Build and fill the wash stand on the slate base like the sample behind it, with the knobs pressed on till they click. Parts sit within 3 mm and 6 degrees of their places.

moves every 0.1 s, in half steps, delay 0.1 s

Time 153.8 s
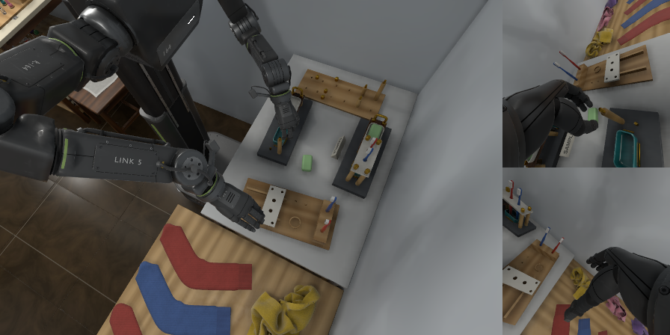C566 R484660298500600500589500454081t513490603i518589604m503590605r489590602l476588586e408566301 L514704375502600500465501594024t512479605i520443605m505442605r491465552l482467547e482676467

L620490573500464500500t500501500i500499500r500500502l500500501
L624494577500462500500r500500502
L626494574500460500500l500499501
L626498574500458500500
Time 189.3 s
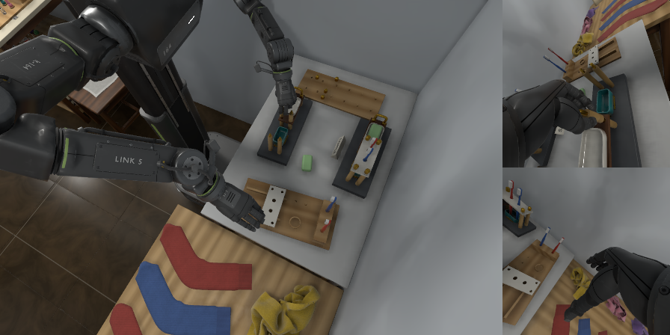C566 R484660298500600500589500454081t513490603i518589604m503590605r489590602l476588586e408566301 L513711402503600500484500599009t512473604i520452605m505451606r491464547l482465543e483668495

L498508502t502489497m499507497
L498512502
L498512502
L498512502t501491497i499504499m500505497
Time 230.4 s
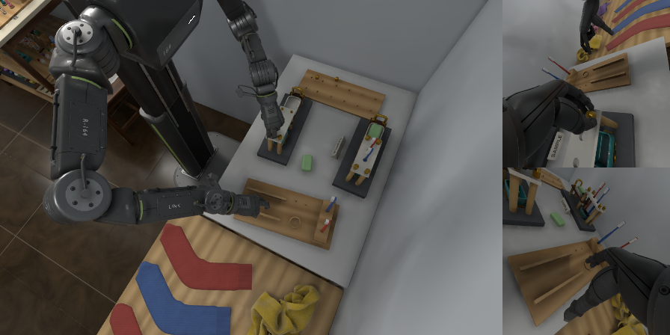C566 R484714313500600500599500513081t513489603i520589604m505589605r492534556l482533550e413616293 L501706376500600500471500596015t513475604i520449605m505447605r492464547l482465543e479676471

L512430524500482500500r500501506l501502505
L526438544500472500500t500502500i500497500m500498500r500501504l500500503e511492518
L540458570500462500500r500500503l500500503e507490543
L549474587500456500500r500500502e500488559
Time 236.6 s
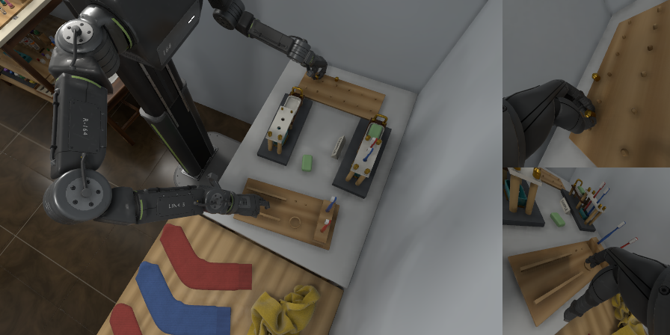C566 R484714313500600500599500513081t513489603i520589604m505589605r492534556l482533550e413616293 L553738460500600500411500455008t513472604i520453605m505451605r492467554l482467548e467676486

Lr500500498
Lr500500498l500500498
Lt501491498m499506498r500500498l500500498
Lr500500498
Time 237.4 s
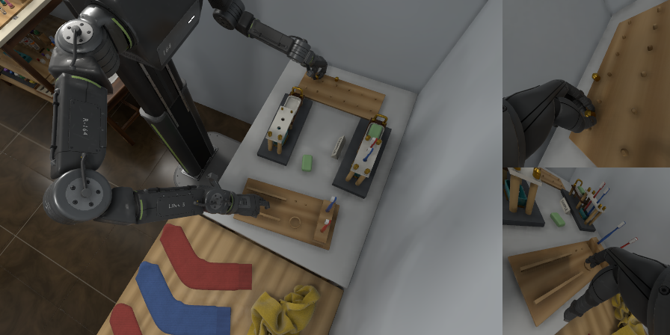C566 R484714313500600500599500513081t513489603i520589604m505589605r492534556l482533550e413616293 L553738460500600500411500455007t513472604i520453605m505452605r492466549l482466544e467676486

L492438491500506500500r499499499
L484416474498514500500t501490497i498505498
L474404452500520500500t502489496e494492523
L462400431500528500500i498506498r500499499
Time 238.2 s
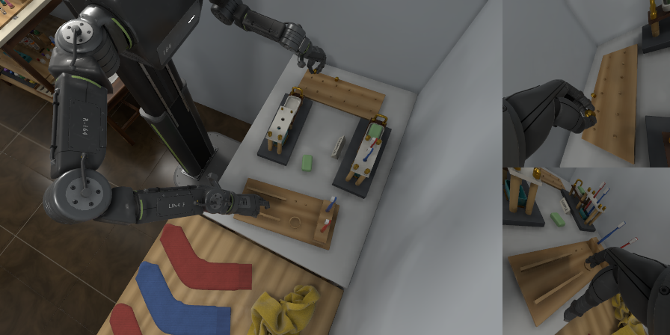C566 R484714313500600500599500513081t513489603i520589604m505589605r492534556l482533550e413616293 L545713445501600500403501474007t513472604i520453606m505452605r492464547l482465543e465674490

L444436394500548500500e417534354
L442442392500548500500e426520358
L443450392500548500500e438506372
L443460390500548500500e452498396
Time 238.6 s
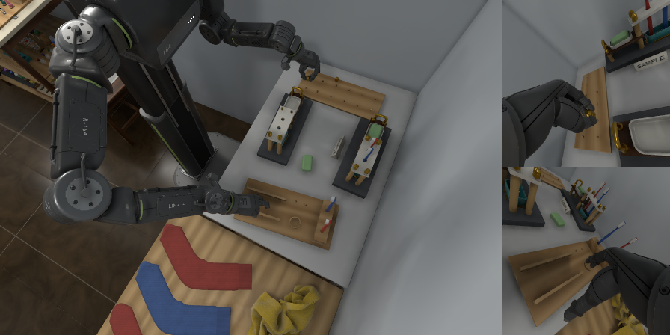C566 R484714313500600500599500513081t513489603i520589604m505589605r492534556l482533550e413616293 L536702427501600499400501502007t513472604i520453606m505452605r492464547l482465543e453680470

L443470388500548500500e467494424
L444488394500544500500e488496463
L450510407498536500500e513502506
L463530433498528500500e530506536
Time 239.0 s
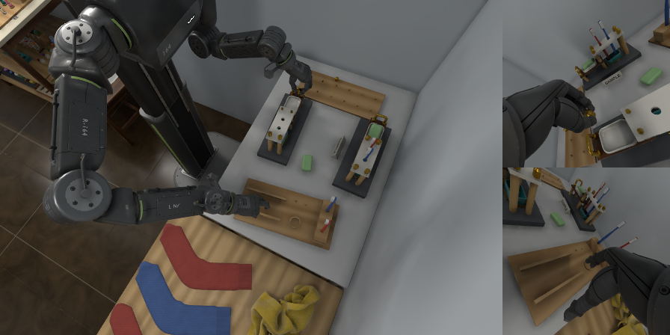C566 R484714313500600500599500513081t513489603i520589604m505589605r492534556l482533550e413616293 L526696408500600500404500529007t513472604i520453606m505452605r492464547l482465543e446679455

L477544461498518500500e532506543
L489542484498512500500t500489496
L495532497
L498518500
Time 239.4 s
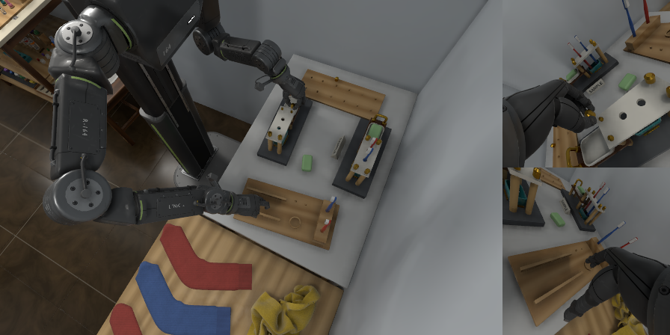C566 R484714313500600500599500513081t513489603i520589604m505589605r492534556l482533550e413616293 L521703398501600500409501542007t513472604i520453606m505452605r492464547l482465543e450680462

hold
hold
hold
hold
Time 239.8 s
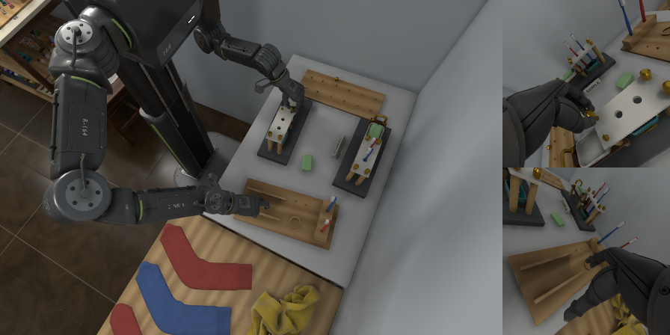C566 R484714313500600500599500513081t513489603i520589604m505589605r492534556l482533550e413616293 L521704398501600499409501542007t512472604i520453606m505452605r492464547l482465543e450680462

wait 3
L499500504
hold
hold
L499500504
L495500505498500498500
L495502505496500499500
L495502505
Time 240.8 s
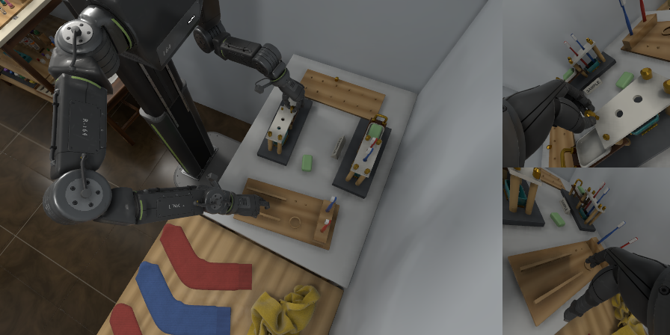C566 R484714313500600500599500513081t513489603i520589604m505589605r492534556l482533550e413616293 L521705398501600499409501542007t512472604i520453606m505452605r492464547l482465543e450680462

L497506505
L498508502e508500511
L498512502e515500518
L500512502e520500521
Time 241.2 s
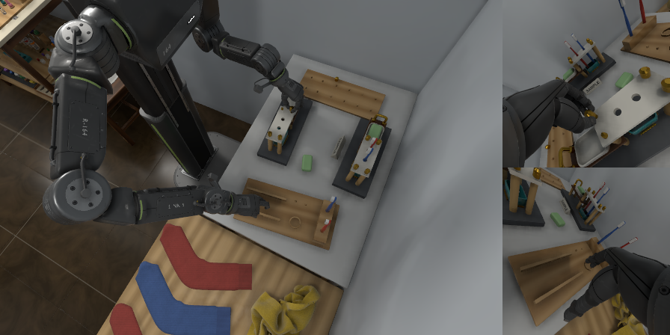C566 R484714313500600500599500513081t513489603i520589604m505589605r492534556l482533550e413616293 L521705399501600497409502542007t512472604i520453606m505452605r492464547l482465543e449680464

L501512504e517500519
L498512502e517500519
L498510502e515500516
L498506502
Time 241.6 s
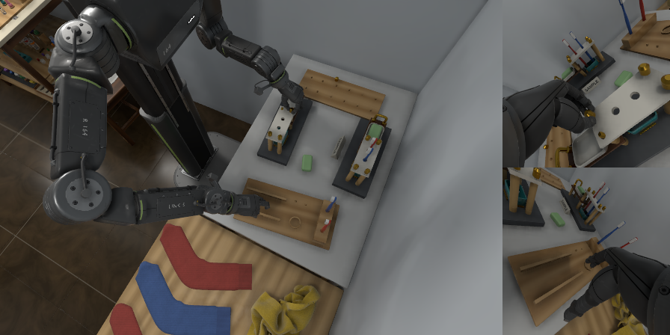C566 R484714313500600500599500513081t513489603i520589604m505589605r492534556l482533550e413616293 L521708399501600497409502542007t512472604i520453606m505452605r492464547l482465543e452680467

Lt501490497m500507496
L498498502
hold
hold
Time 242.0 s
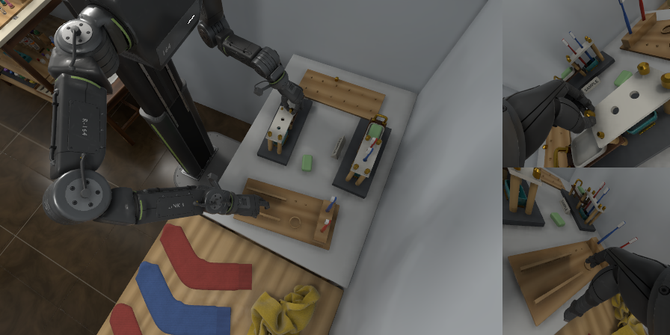C566 R484714313500600500599500513081t513489603i520589604m505589605r492534556l482533550e413616293 L521708399501600497409502542007t512472604i520453606m505452605r492464547l482465543e454680468

hold
hold
hold
hold
L501500504
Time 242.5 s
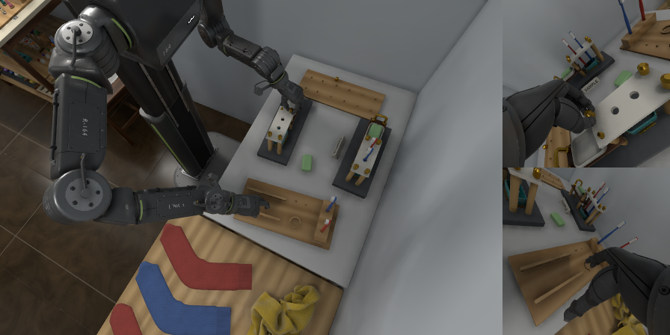C566 R484714313500600500599500513081t513489603i520589604m505589605r492534556l482533550e413616293 L521708398501600497409502542007t512472604i520453606m505452605r492464547l482465543e454680468

hold
hold
hold
Lt501492498i499504498m500505498
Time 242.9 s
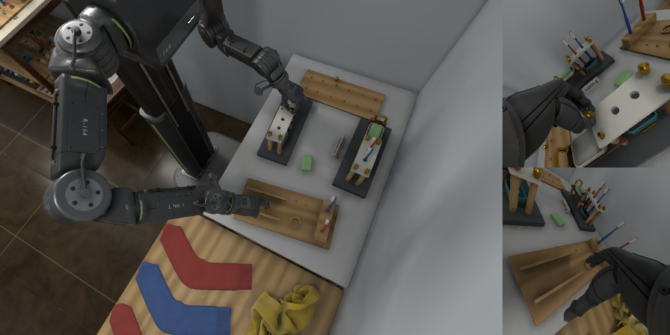C566 R484714313500600500599500513081t513489603i520589604m505589605r492534556l482533550e413616293 L521708399501600497409502542007t512472604i520453606m505452605r492464547l482465543e454680468

Lt500497499i500502499m500502499
Lt500501500i500499500m500499500e509500507
Lt500501500i500499500m500499500
Lt500501500i500498500m500498500
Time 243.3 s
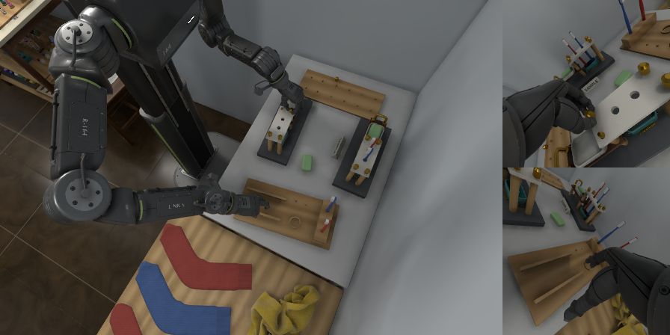C566 R484714313500600500599500513081t513489603i520589604m505589605r492534556l482533550e413616293 L521708399501600497409502542010t512474604i520452605m505451605r492464547l482465543e454680469

Lt500502500i500498500m500498500
Lt500505500i500494500m500494500r500500501l500500501
Li500491500m500493500r500501503l500501503
Li500493500r500503504
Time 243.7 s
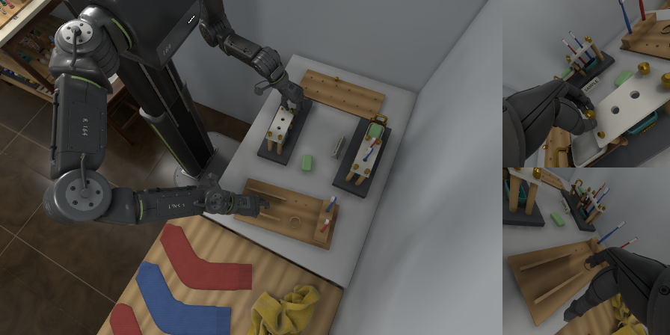C566 R484714313500600500599500513081t513489603i520589604m505589605r492534556l482533550e413616293 L521708399501600497409502542017t512477604i520448605m505447605r492464547l482465543e455680469

Lt501501500i500497500r500501505l500502504
Ll500500503
Lr500501502e507500505
L498498502r500500502l501500501e514498510
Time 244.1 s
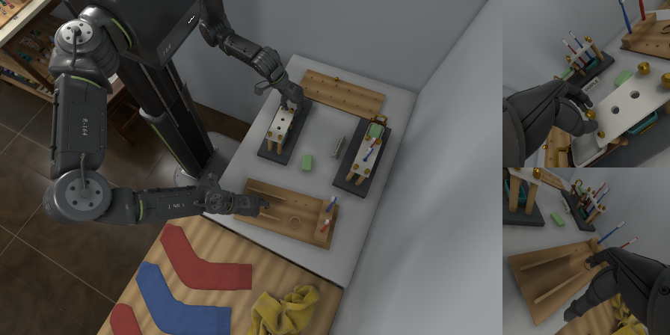C566 R484714313500600500599500513081t513489603i520589604m505589605r492534556l482533550e413616293 L521708399501600497409502542024t513479604i520443605m505443605r492466553l481466548e455680469

L498490502l500500501e516498510
L498480502r500500502l500500501
L498464502l500500501
L501450504r500500501
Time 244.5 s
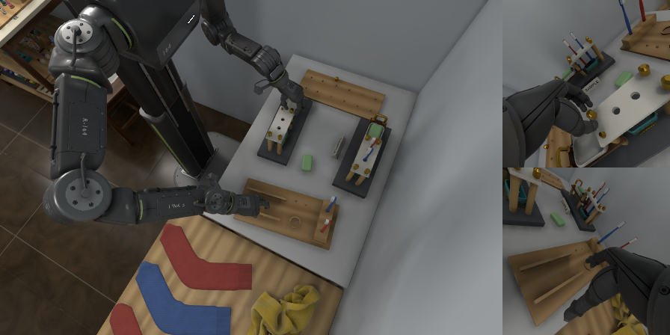C566 R484714313500600500599500513081t513489603i520589604m505589605r492534556l482533550e413616293 L521706399501600497409502542024t513479604i520443605m505443605r492466555l482466549e457679471

L508454513500498500500l501501501
L520470525500496500500
L538492546500494500500e525496526
L556508566500492500500t500501500i500499500m500499500e534492545
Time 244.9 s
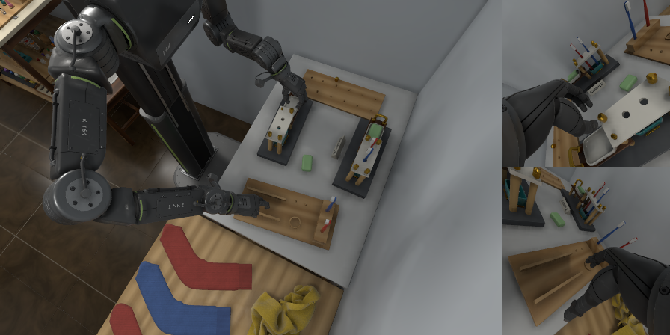C566 R484714313500600500599500513081t513489603i520589604m505589605r492534556l482533550e413616293 L523700401501600497409502541024t513479604i520443605m505443605r492466555l482467550e458679470

L571522584500490500500e536490557
L581530594502488500500e534486555
L585536599502486500500
L585540599502486500500
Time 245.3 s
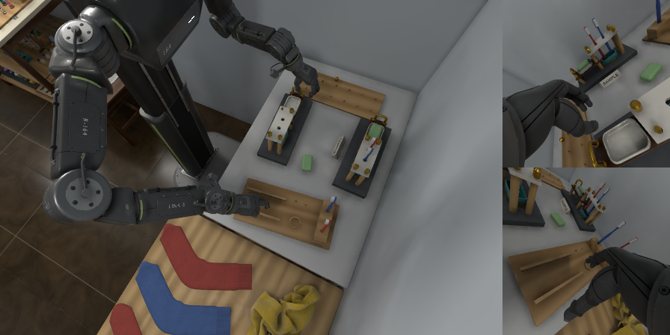C566 R484714313500600500599500513081t513489603i520589604m505589605r492534556l482533550e413616293 L535703414501600498407502536025t513480604i520442605m505442605r492466555l482467550e464678478

L585544599500486500500
L585544599500486500500
L585546599502486500500
L585548599502486500500
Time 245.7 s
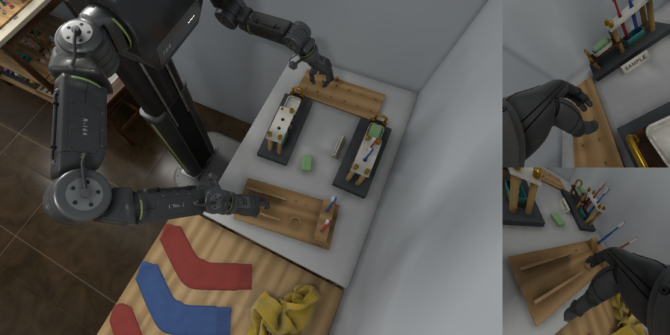C566 R484714313500600500599500513081t513489603i520589604m505589605r492534556l482533550e413616293 L550711430500600498404501528025t513480604i520442605m505442605r492466555l482467550e469675486

L583550598502486500500
L581552596502486500500
L576552589502488500500
L566552578502490500500
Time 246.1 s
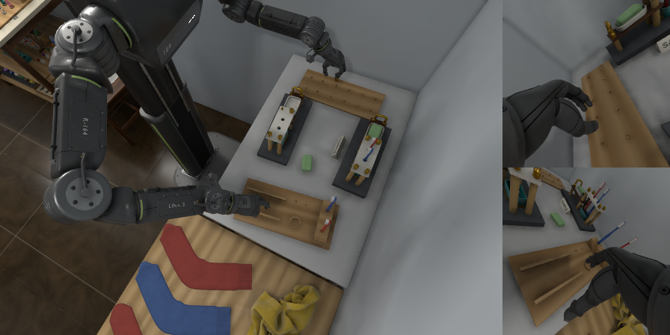C566 R484714313500600500599500513081t513489603i520589604m505589605r492534556l482533550e413616293 L564720447500600499402500520025t513480604i520442605m505442605r492466555l482467550e475672489

L548546559502492498500
L531540537
L513530518
L503518508500498500500
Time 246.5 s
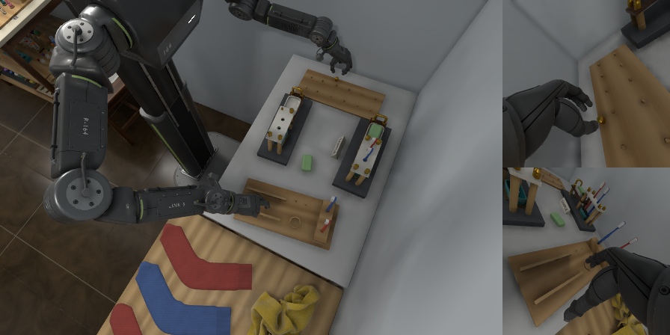C566 R485714313500600500599500513081t513489603i520589604m505589605r492534556l482533550e413616293 L572728456500600500401500516025t513480604i520442605m505442605r492466555l482467550e481671489

L498510502
L498504500
hold
hold
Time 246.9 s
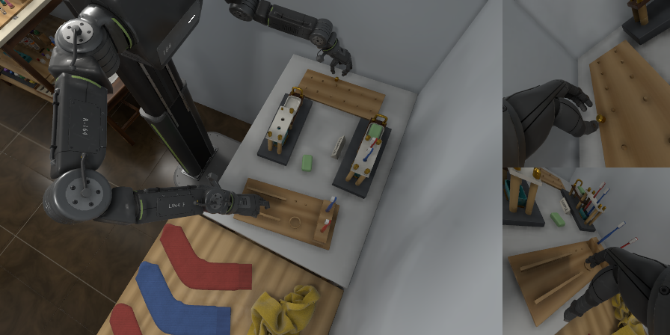C566 R484714313500600500599500513081t513489603i520589604m505589605r492534556l482533550e413616293 L573729457500600500401500515025t513480604i520442605m505442605r492466555l482467550e482671489

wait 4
L498500500
hold
hold
L498498500
hold
hold
L498508500
L498516498
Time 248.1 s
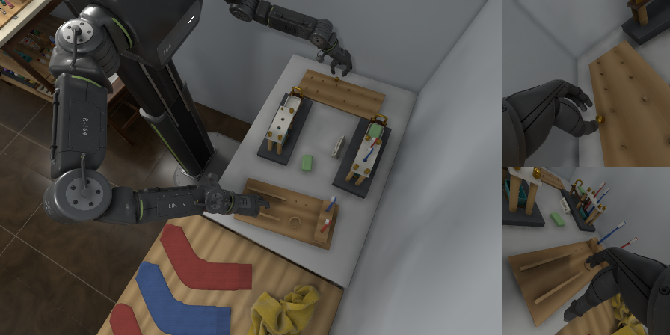C566 R484714313500600500599500513081t513489603i520589604m505589605r492534556l482533550e413616293 L573729456500600500401500515025t513480604i520442605m505442605r492466555l482467550e482671488

L498530498
L498536500
L498538502
L498530502
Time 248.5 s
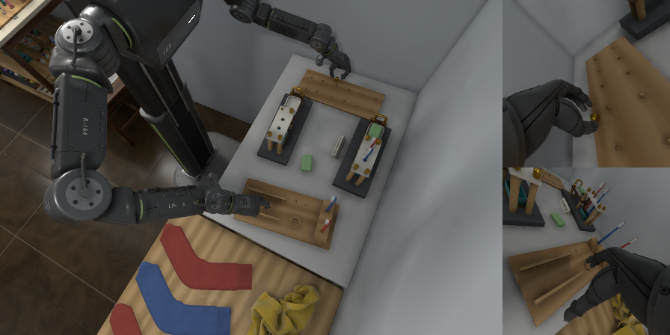C566 R484714313500600500599500513081t513489603i520589604m505589605r492534556l482533550e413616293 L573735456500600500401500515025t513480604i520442605m505442605r492466555l482467550e482671487

L498520502
hold
L498502500
Lt500497500i500503500m500502500
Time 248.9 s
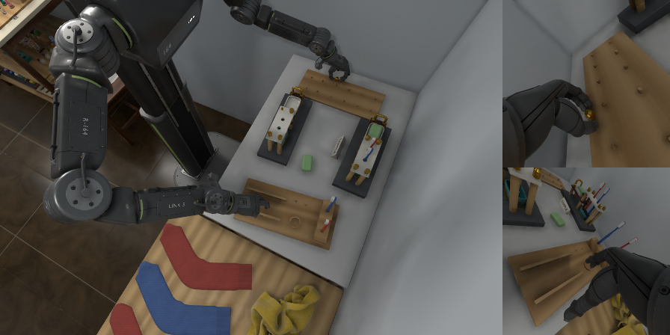C566 R484714313500600500599500513081t513489603i520589604m505589605r492534556l482533550e413616293 L573738456500600500401500516025t513480604i520442605m505442605r492466555l482467550e482672485

Lt500495500i500505500m500504500
Li500505500m500504500
Lt500496500i500506500m500504500
Lt500496500i500506500m500504500
Lt500496500i500506500m500504500
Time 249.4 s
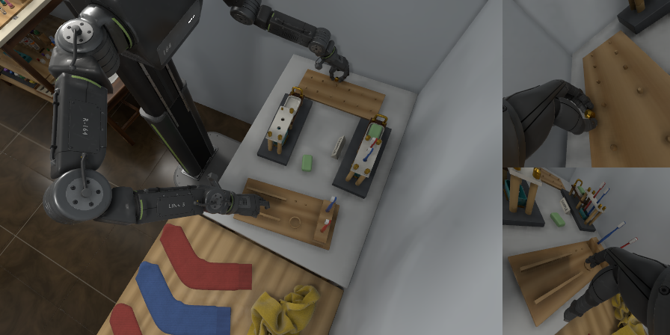C566 R484714313500600500599500513081t513489603i520589604m505589605r492534556l482533550e413616293 L573738456500600500401500515015t513475604i520448606m505446605r492466555l482467550e482672485

Lt500496500i500506500m500504500
Lt500501500i500506500m500505500
Lt500497499i499502499m500501500
Lt501491497i498503498m500502498r500500498l500500499
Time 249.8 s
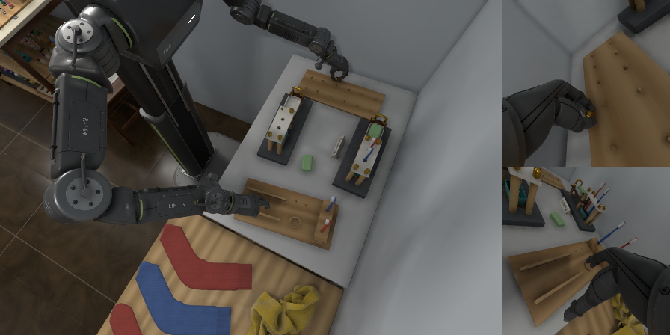C566 R484714313500600500599500513081t513489603i520589604m505589605r492534556l482533550e413616293 L572738456500600500401500515009t512474605i521454606m505451606r492466555l482467550e482672485

Lt502485496i498503498m500503498l500500498
Li499505498m500504498r500500497
Li499507498m500505498l501500498
Lt501490496i499507497r500500498l501500498
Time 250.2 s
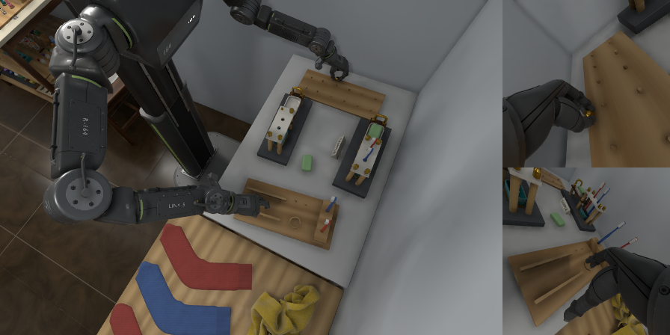C566 R484714313500600500599500513081t513489603i520589604m505589605r492534556l482533550e413616293 L573738456500600500401500515007t513471604i520453606m505450605r492466553l482467548e482672485

Lm499506497r500500498
Lr500500498l500500498
hold
Lt502489497i498505498m500505498r500500498l500500498
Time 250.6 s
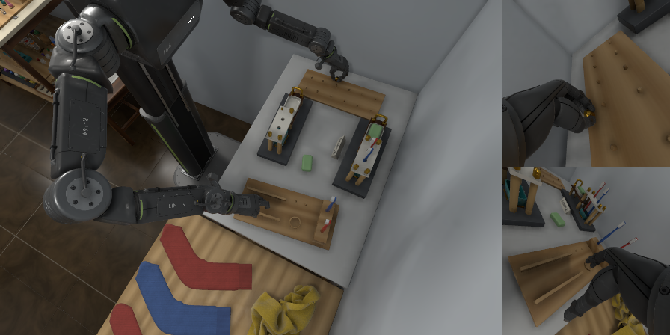C566 R484714313500600500599500513081t513489603i520589604m505589605r492534556l482533550e413616293 L572738456500600500401500515006t512471604i520454605m505450605r492467551l483467546e482672485

hold
L498492502
L498482502i499506498r500499499l500499499
L495462497500504500500
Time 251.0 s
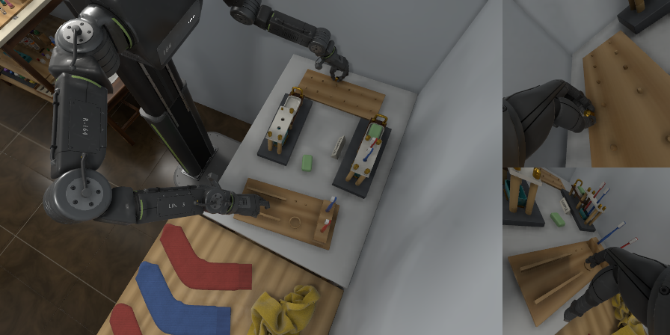C566 R484714313500600500599500513081t513489603i520589604m505589605r492534556l482533550e413616293 L572738456500600500401500515007t513471604i520453605m505450605r492467549l482467544e482672485

L488438492500510500500
L472418478500518500500r499499499l500499499
L453406459500524500500
L434404442500532500500
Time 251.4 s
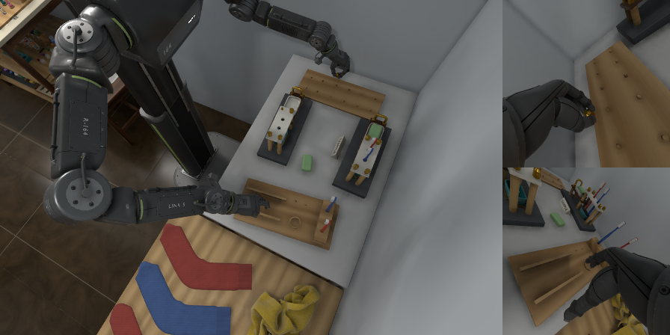C566 R485714313500600500599500513081t513489603i520589604m505589605r492534556l482533550e413616293 L571729455500600500402500520006t513471604i520453605m505450605r492466548l482466543e481671489

L419410430500538500500
L412418423500542500500t501490497r500499499
L410428420498546502500
L410434420498548502500
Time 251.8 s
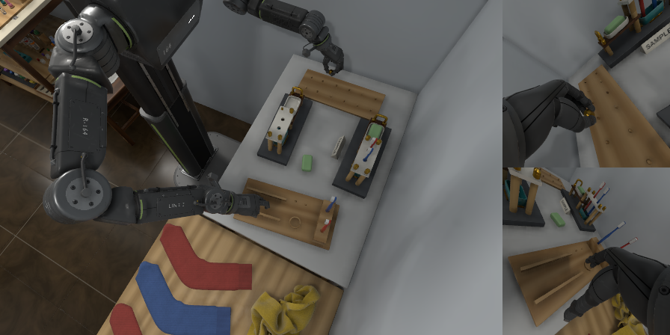C566 R484714313500600500599500513081t513489603i520589604m505589605r492534556l482533550e413616293 L559714444501600501408501539006t513471604i520453605m505450605r491465547l482465543e476669496

L410442422498550502500
L410448422500550502500
L410454422500550502500
L410460422498550502500
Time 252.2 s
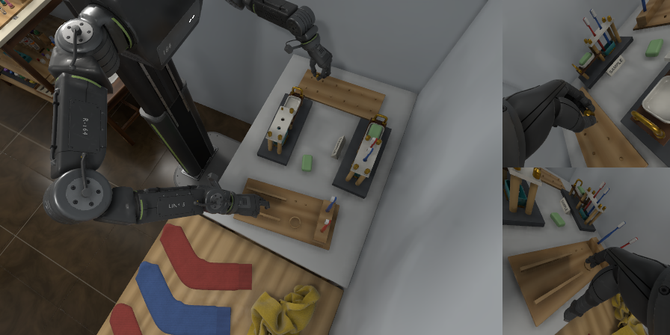C566 R484714313500600500599500513081t513489603i520589604m505589605r492534556l482533550e413616293 L544704431501600500422500563007t513471604i520454605m505450605r491464547l482465543e475667500

L410466420498552502500
L407472418498552502500
L403480415498550500500
L405494418498546500500
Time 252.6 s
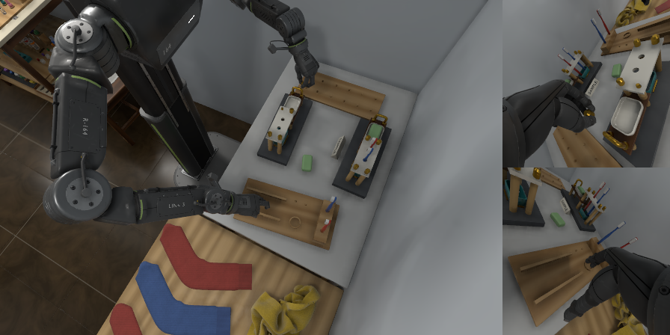C566 R484714313500600500599500513081t513489603i520589604m505589605r492534556l482533550e413616293 L529698417500600501443500582007t513471604i520454605m505450605r491464547l482465543e478667499

L415514427498540500500
L436530444500532502500
L460542464500524502500
L479540483
